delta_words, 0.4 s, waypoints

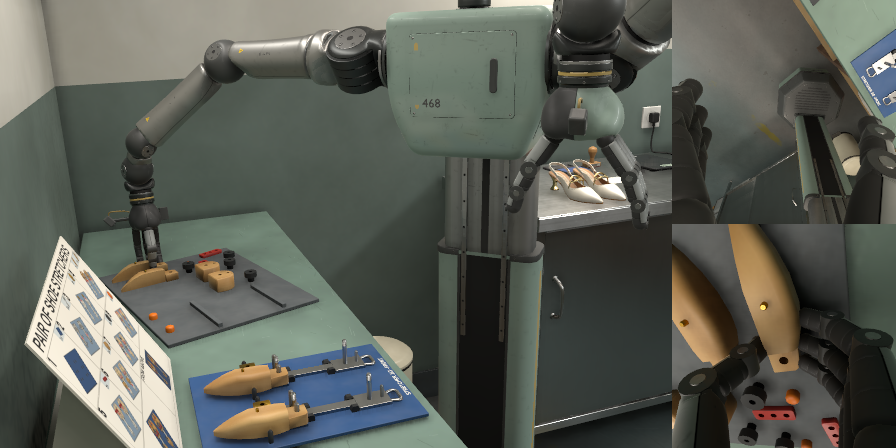R -486 542 1550, 7 99 -15, -40 17 90, 22, tips 0 -21 144, 23 20 147, 0 19 146, -23 19 147. L 287 222 781, 0 100 0, -89 0 45, 126, tips 0 76 145, 23 -74 147, 0 -74 147, -23 -74 147. Base. Camera 1429, -1 29 96, 100 4 0

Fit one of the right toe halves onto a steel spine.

R up 21 near 1 close 15t500523490i500486495m500490496r500488496 L right 0 tipaway 0 B500500500
